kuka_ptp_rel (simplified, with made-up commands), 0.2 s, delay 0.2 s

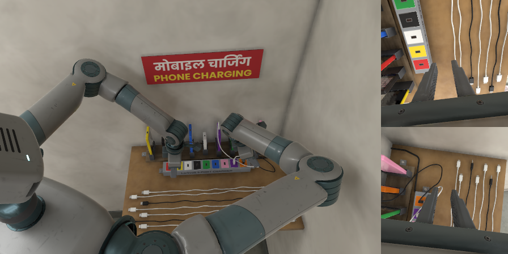R joints 83 43 -104 101 60 -86 -50, 649 -338 1007, 20 -35 -92, -91 -41 -5, 28. L joints 92 2 -120 97 90 -68 29, 506 -32 972, -2 13 -99, -91 -42 -3, 32. Torso joints 885. Base. Camera -13 -384 1962, 59 29 -76, 38 -92 -6

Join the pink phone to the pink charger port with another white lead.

R: PTP_REL {A1 -3.12, A2 -2.39, A3 -3.90, A4 -3.97, A5 -7.49, A6 -1.86, A7 3.26}
L: PTP_REL {A1 -2.73, A2 -1.69, A3 -2.55, A4 -2.52, A5 2.36, A6 -3.99, A7 -1.03}
SET_torso({t1 2.1})
